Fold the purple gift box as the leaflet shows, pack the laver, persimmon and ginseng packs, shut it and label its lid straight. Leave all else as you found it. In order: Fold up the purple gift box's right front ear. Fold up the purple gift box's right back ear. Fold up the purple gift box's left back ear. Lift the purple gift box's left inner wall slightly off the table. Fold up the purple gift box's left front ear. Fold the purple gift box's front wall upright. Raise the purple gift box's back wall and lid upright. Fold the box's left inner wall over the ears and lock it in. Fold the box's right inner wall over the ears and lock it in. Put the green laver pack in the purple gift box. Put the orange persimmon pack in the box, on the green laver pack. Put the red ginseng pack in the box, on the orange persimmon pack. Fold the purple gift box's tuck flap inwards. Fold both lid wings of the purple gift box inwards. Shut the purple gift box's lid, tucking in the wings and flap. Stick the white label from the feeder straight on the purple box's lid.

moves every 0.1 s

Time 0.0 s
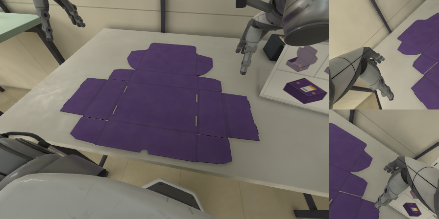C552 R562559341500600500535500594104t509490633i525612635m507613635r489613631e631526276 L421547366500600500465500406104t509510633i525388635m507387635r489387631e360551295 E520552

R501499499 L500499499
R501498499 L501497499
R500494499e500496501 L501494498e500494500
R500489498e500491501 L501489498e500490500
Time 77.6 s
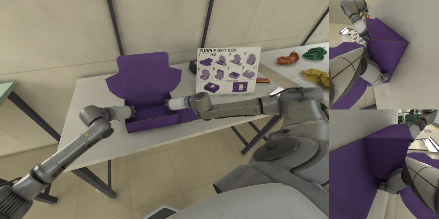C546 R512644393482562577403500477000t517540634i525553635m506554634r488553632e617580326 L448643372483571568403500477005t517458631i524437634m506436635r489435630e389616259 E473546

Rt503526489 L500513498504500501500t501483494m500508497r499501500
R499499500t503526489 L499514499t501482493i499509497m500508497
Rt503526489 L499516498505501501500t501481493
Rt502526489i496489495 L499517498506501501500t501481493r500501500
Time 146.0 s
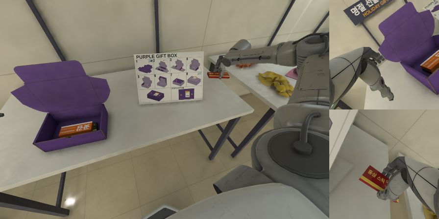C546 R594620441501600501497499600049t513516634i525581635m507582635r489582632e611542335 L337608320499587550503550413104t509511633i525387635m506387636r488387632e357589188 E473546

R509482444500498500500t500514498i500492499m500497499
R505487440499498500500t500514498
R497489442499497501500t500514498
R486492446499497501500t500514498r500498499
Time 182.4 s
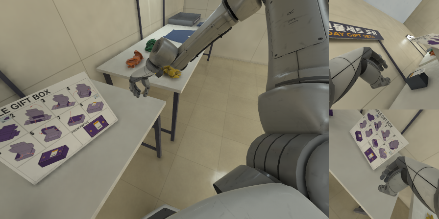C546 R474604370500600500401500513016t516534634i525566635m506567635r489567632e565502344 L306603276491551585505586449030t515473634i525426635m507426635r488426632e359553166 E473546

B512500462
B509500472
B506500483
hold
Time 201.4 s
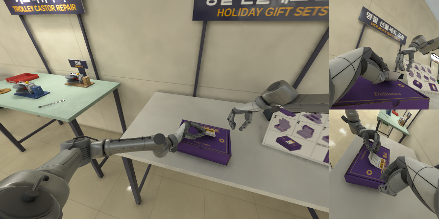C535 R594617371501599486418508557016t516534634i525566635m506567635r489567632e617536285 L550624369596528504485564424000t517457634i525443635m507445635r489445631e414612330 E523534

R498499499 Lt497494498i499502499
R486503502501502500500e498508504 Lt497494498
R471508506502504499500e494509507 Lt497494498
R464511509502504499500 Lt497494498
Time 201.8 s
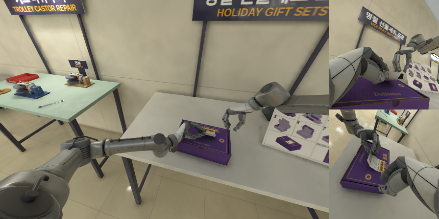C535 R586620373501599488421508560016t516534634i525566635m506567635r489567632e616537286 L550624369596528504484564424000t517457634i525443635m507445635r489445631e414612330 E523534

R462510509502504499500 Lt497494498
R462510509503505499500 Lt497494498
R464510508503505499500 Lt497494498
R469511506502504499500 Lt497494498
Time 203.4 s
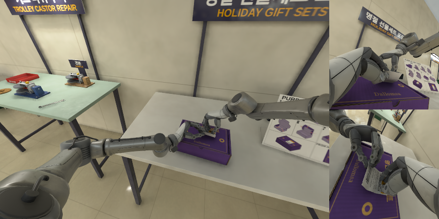C535 R565631380502600493426506567011t516535634i524562634m506563633r489567632e606542295 L550624370596528504484564425000t517457634i525443635m506446635r489444631e414612330 E523534

R500507499499497499500t501509498i499500500m500501501 Lt497494498
R500507500499497499500t500505499i500501501 Lt497494498
R501506500499497499500t499494501i501506502m500506503r500502500 Lt497494498
R502506500499497500500t499493502i501509503m500508504 Lt497494498
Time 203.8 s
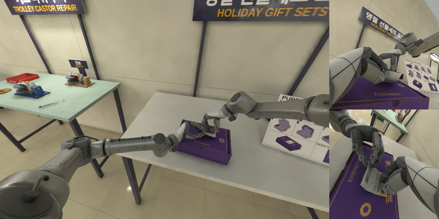C535 R564631381503600492423507563007t517538633i524560633m506561632r489566631e605543295 L551624370596528504484564425000t517457634i525443635m506446635r489445631e415612330 E523534

R501506500499497500500i501510503m500509504 Lt497494498
Rt499497501i501511504m500510505r500502501 Lt497494498
R500506500500498499500i501512504m500511505 Lt497494498
Ri502513504m501511505 Lt497494498
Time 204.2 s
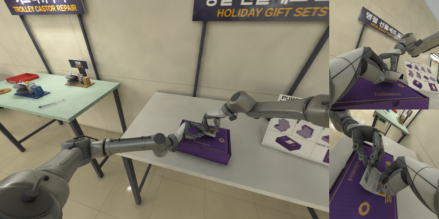C535 R564631381503600493421507561012t516534634i524562634m506563634r489568632e605544296 L550624370596528504484564425000t517457634i525443635m506446635r489444631e414612331 E523534

Ri502514504m501512505r500499500 Lt497494498
R500507499499500500500i502515503m501512505 Lt497494498
Rm501513505 Lt497494498
Ri502515503 Lt497494498
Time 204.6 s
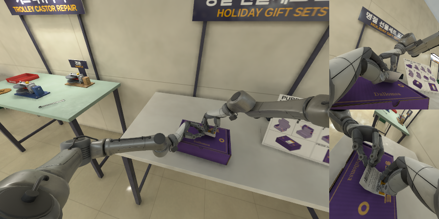C535 R565631382503600493421507561014t516534634i525565635m507564634r489567632e605545296 L550624370596528504484564425000t517457634i525443635m506446635r489444631e414612330 E523534

R501500497499500500500i502514503m500513505 Lt497494498
R503492495i502514503m500514505 Lt497494498
R509489490i501510502m500511504 Lt497494498
R516489485500499500500i499495499m500505502 Lt497494498
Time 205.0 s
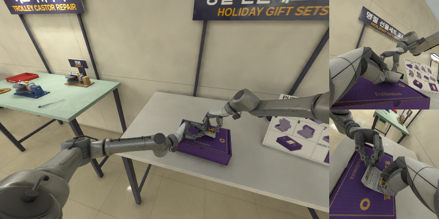C535 R567628378503600492421507561028t516534634i526579638m507578639r489567632e607541293 L550624369596528504484564424000t517457634i525443635m506446634r489445631e414612329 E523534

R524492480500498501500i499489498m500493498 Lt497494498m500502499
R529496478500498501500t500501500i499490498m500490497 Lt497494498
R529501479499497500500i499495499m500491497 Lt496494498
R524503482499497500500m500496498 Lt496494498
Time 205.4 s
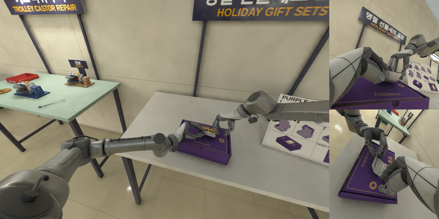C535 R578627370503600492419507558017t516534634i525568636m507568636r489567632e616539287 L550624369596528504484564424000t517457634i525443635m506446635r489445631e414612330 E523534

R515507488i500499500 Lt496494498
R507509494 Lt496494498
R501512497 Lt496494498
R500512499 Lt496494498
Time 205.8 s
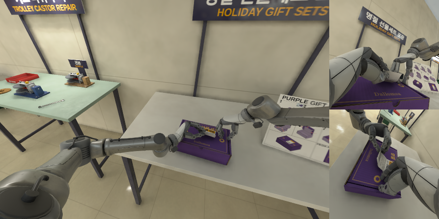C535 R581631368502600492418507558016t516535634i525567636m507566635r489567632e619541284 L550624369596528504484564424000t517457634i525443635m506446635r489445631e414612330 E523534

R500509499 Lt496494498
Lt496494498
Rm500503502 Lt496494498
Ri500503501 Lt496494498
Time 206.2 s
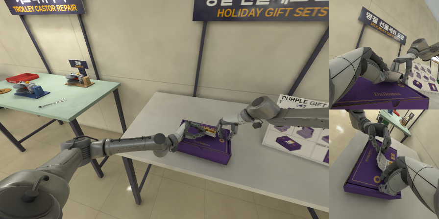C535 R581631369502600492418506558014t516535634i525565635m507564634r489567632e620542285 L551624370596528504484564425000t517457634i525443635m506445635r489445631e415612330 E523534

Lt496494498
Ri500504501m500505503 L502497502t496494498
L503494506t496494498
Ri500505501 L503493507t496494498
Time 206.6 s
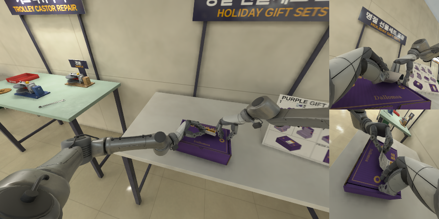C535 R581631369502600492418506558014t516535634i525565635m506564634r489567632e620542285 L551622372596528504484564425000t517457634i525443635m506445635r489445631e415611331 E523534

Rm500506504 L503493506t496494498
L503494505t496494498
Ri500505502m500507504 L502495504499500500500t496494498
R502508498 L501496503498500501500t496494498
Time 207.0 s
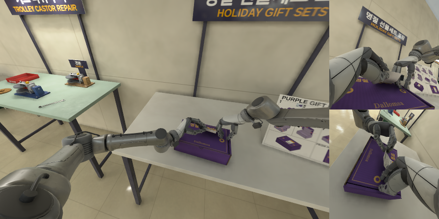C535 R581631369502600493418506557014t516535634i524565635m506565634r489567632e620542285 L552620374596528504484563424000t517457634i525443635m506445635r489445631e416609333 E523534

Ri501506502m500508504 L501496502t496494498
L502496502499500501500t496494498
Rm500508505 L502496502t496494498
Rm500509505 L501497501499500500500t496494498
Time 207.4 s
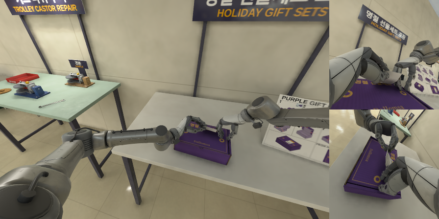C535 R581631369502600493418506558015t516535634i525566635m506565634r489567632e620542285 L552619375596529503484562423000t517457634i525443635m506445635r489445631e416605336 E523534

Ri501506502 Lt496494498
Lt496494498
Rm501510505 Lt496494498
Ri501506501 Lt496494498
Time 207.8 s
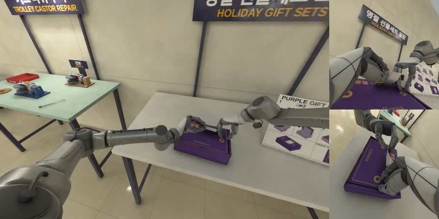C535 R581631369502600493418506558015t516535634i525566636m507565635r489567632e620542285 L552618375596529503484561423000t517457634i525443635m506445635r489445631e416605336 E523534

Lt496494498
Ri501506501m500510505 L501500500t496494498
Ri501506501m500511505 L501501501t496494498
Lt496494498
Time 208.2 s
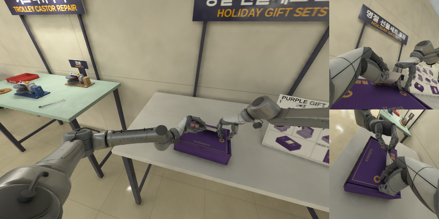C535 R581631369502600493418506558016t516535634i525567635m507565635r489567632e620542285 L552619375596529503484561423000t517457634i525443635m506445635r489445631e417605336 E523534

Lt496494498
Rm500512505 Lt496494498
Ri500504501 Lt496494498
L500500498500499500500t496494498
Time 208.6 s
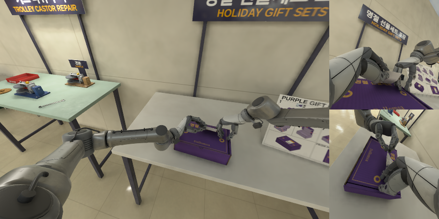C535 R581631369502600493418506558016t516535634i525568635m507566635r489567632e620542285 L552619375596529503484561423000t517457634i525443635m506445635r489445631e417605336 E523534

Rm500513505 L499502494501497500500t496494498
Ri500503501 L498504491502496500500t496494498
L499504491502496499500t496494498
L499505492502497499500t496494498
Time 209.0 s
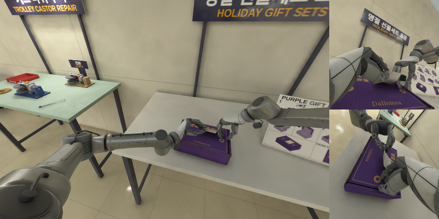C535 R581631369502600493418506558016t516535634i525568636m506566635r489567632e620542285 L552620372596528509489563423000t517457634i525443635m506445635r489445631e416608334 E523534

Ri501502501m500514505 L499507493501498500500t496494498
L499508494t496494498
L500508496t496494498
Ri500501501 L500506497t496494498
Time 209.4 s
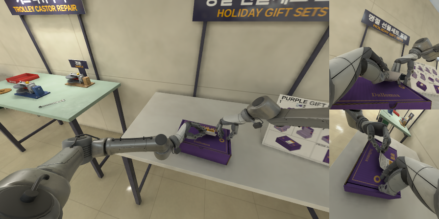C535 R581631369502600493419506558016t516535634i525568636m506566635r489567632e620542285 L551623370595528510490564424000t517457634i525443635m506445635r489445631e416611332 E523534

Rm500514505 L500503499t496494498
Lt496494498
Ri500501500 Lt496494498
Lt496494498
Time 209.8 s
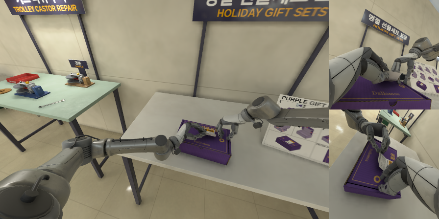C535 R581631369502600493419506558016t516535634i525568636m506566635r489567632e620542285 L551624370595528510489564424000t517457634i525443635m506445635r489445631e416611331 E523534

R501504498m501514505 Lt496494498
R501494498 Lt496494498
R496487502i500499500 Lt496494498
R487486509500498500500 Lt496494498
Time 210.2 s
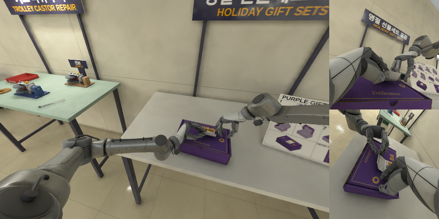C535 R580628369502600492418506557023t516535634i525568636m507580640r489567632e619540284 L551624369595528510489563423000t517457634i525443635m506445635r489445631e415611331 E523534

R479490515501496500500m500493498 Lt496494498
R474495519502496499500i500499499m499488496 Lt496494498
R474498521502496499500m499489496 Lt496494498
R476500519501496500500 Lt496494498
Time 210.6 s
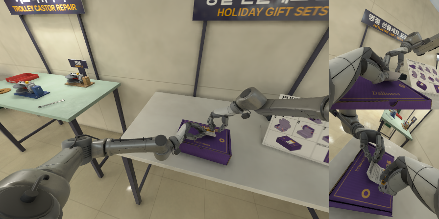C535 R570626378503600494415506552017t516535634i525567635m506568636r489567632e610542291 L551624369595528510489564424000t517457634i525443635m506445635r489445631e415611331 E523534

R482502514501497500500m500498499 Lt496494498
R490504506 Lt496494498
R497506500 Lt496494498
R500506498 Lt496494498
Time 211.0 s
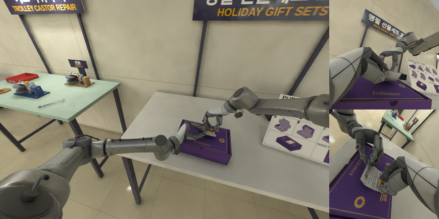C535 R566628381504600494414506550016t516535634i525567635m506567635r489567632e605546295 L551624369595528510489564424000t517457634i525443635m506445635r489445631e415611331 E523534

R501505499 Lt496494498
R500504499 Lt496494498
R500504498 Lt496494498
R500505498 Lt496494498
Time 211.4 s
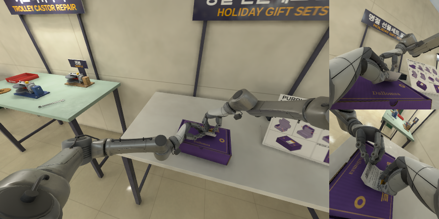C535 R566630381504600495414506551016t516535634i525567635m506567635r489567632e605547295 L551624369595528510489564424000t517457634i525443635m506445635r489445631e415611330 E523534

R501504498 Lt496494498
R501503498 Lt496494498
Lt496494498
Ri500501501 Lt496494498
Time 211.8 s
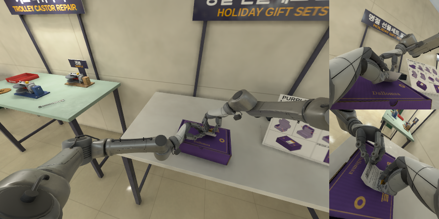C535 R566631381503600495414505550015t516535634i525566635m506566634r489567632e605548295 L551624369595528510489564424000t517457634i525443635m506445635r489444631e415611331 E523534

Lt496494498
R501503498 Lt496494498
R501504498m501502502 Lt496494498
R501505498499500500500 Lt496494498
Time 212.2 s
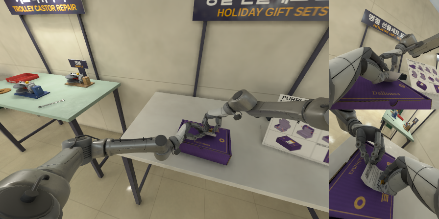C535 R566631382503600495414505551015t516535634i525566635m507566635r489567632e605548296 L551624369595528510489564424000t517457634i525443635m506445635r489444631e415611331 E523534

R501507498498500500500i500502501 Lt496494498
R501507498m500503502 Lt496494498
Ri500503501m500504502 Lt496494498
Ri500504501 Lt496494498
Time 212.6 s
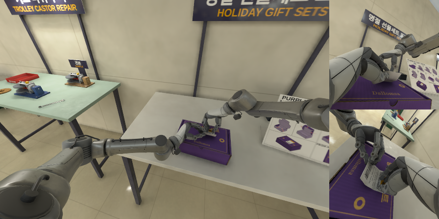C535 R566631382503600494414505550014t516535634i525565635m507565634r489567632e605549296 L551624369595528510489564424000t517457634i525443635m506445635r489444631e416611331 E523534

Rm500505503 Lt496494498
Ri500505501 Lt496494498
Rm500506503 Lt498497499i500501500m500501500
Ri500505501 L500499498t500499500i500501500m500501500
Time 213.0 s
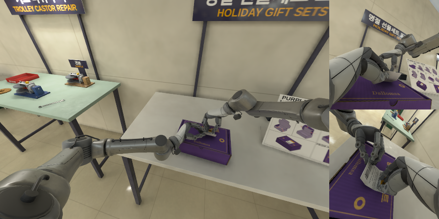C535 R566631382503600494414505550014t516535634i524565635m506565634r489567632e605549296 L551624369595528510489564424000t517457634i525442635m506445635r489444631e416611331 E523534

Ri501506501m500507503 Lt500501500i500499500m500499500r500499500
L500500498
Rm500507504 Lt500501500i500498500m500498500r500498500
Ri501506502m500508504 Li500498500m500498500
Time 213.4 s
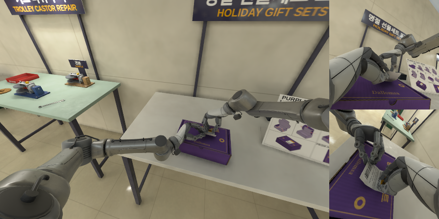C535 R566631382503600494414505550015t516535634i525566635m506565634r489567632e605549296 L551624369595528510489564424001t517459634i525441635m506444635r489442631e415612331 E523534

Lt499504500i500495500m500495500r500495500
Lt499509499i500492500m500489500r500490500
Lt498510499r500490500
Rm500508504 Lt499509500i500495501
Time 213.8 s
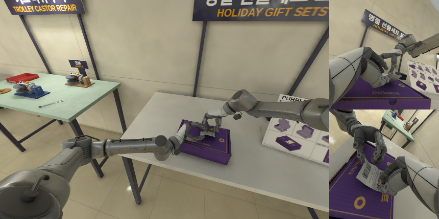C535 R566631382503600494414505550015t516535634i525567635m506566635r489567632e605549296 L551624369595528510489564424017t516468634i525434635m506434635r489433631e415612331 E523534

Lm500497501
Rm501509504
hold
Lt500499500
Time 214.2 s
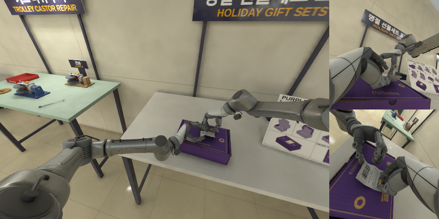C535 R566631382503600494414505550016t516535634i525567635m507566635r489567632e605549296 L551624369595528510490564424025t515472634i525432636m506431636r489431631e415612331 E523534

hold
Rm500510505 Lt500498500
Lt500498500
Lt500497500
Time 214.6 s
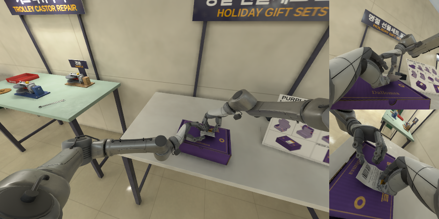C535 R566631382503600494414505550016t516535634i525567635m507566635r489567632e605549296 L551624369595528510489564424023t515470634i525432636m506431636r489431631e415612331 E523534

hold
Lt500498500
Rm500511505
Lt500499500
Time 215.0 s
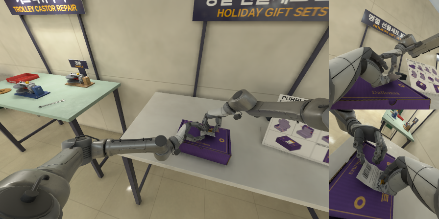C535 R566631382503600494414505550016t516535634i525567636m506566635r489567632e605549296 L551624369595528510489564424021t515468634i525432636m506431636r489431631e415612331 E523534

hold
L500499498
Ri501504501m500512505 L499498495
L497497492
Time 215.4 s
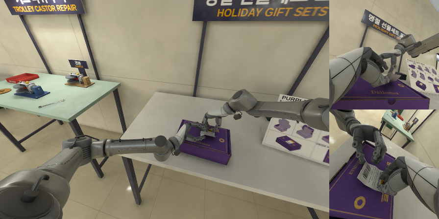C535 R566631382503600494414505550016t516535634i525567636m506566635r489567632e604549296 L551624368595528511490564424020t515468634i525432636m506431636r489431631e415611331 E523534

L495496489
Ri501503501 L493494486
Rm500512505 L492493483t500499500
L489491482
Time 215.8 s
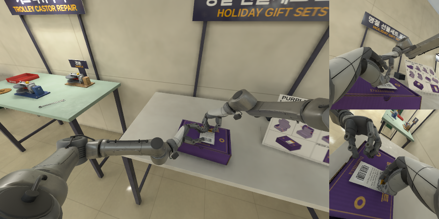C535 R566631382503600494414505551016t516535634i525568636m506566635r489567632e605549296 L547621362595528511490564424020t516467634i525432636m506431636r489431631e412610330 E523534

Ri500502501m500513505 L487490483
L487490484
L486490484
Rm501513505 L489492488
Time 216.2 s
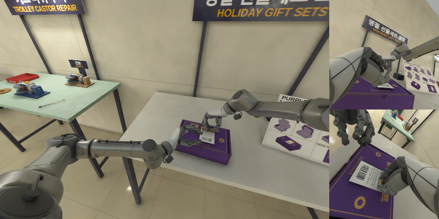C535 R566631382503600494414505551016t516535634i525567636m506566635r489567632e605549297 L541617355595528511490564424019t516467634i525432636m506431636r489431631e405606329 E523534

Ri500502500 L496496494
L500499499
Ri500501500 L501500500
hold
R501502498m501514505 L491497504503501500500t499503500i500497500m500497500r499497500
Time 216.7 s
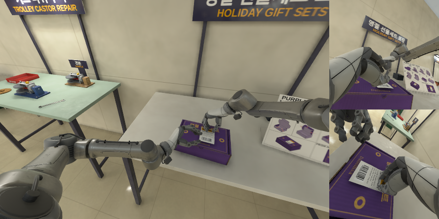C535 R566631382503600494414505551016t516535634i525568636m507566635r489567632e605549297 L540616354595528510489564424019t516467634i525432636m506431636r489431631e404606329 E523534

R501492498 L475491511508504501500t499507500i500494500m500494500r499494500
R498486492499500501500i500499500m500513504 L462486515512506503500t498510500i500491500m500491500r500491500
R493488482501500503500m500504501 L458485516513507503500t498511500i500490500m500490500r500490500
R491492474502500504500m499491497e518485487 L459484515513507502500t498511500i500489500m500489500r500489500
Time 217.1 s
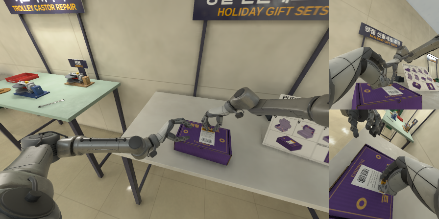C535 R565627378501600494414504551023t516535634i525568636m507579640r489567632e608544293 L527612359595530508482574435038t514477634i525422636m506422636r489421631e391598322 E523534

R491496470502500504500m500489496e519489486 L461485515512507502500
R493500474502500504500m500491497e518496487 L461487517512506503500e479496480
R495503482501500504500 L460488518512506503500e482473495
R497505489 L461486517513507502500e486456506
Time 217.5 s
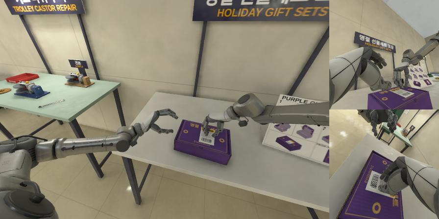C535 R562626369497600497414498551017t516535634i525567636m507568636r489567632e616540288 L511607367594533504473582449053t513484634i525415636m506415636r488414631e380593315 E523534

R499507495 L461486516513507502500
R500507498 L467488512510506501500
R500505498 L483493505505504500500
R500505498
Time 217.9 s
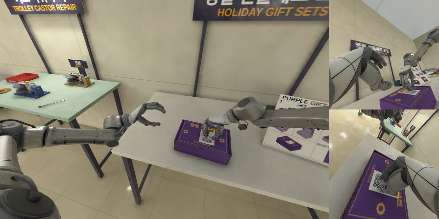C535 R561630368495600497414497551017t516535634i525567636m507567636r489567632e616542287 L496602373593536502467588466053t513484634i525415636m506414636r488414631e376578316 E523534

R501505499
R501506499
R500507498
R501509498
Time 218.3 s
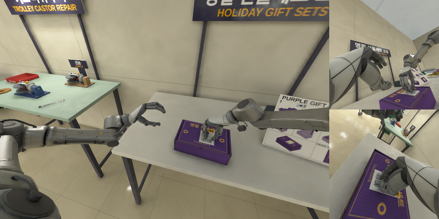C535 R561631368495600497414497551016t516535634i525567636m507567635r489567632e616543288 L496602373593535501467588466053t513484634i525415636m506414636r488414631e376578316 E523534

hold
Rm499500500
hold
hold
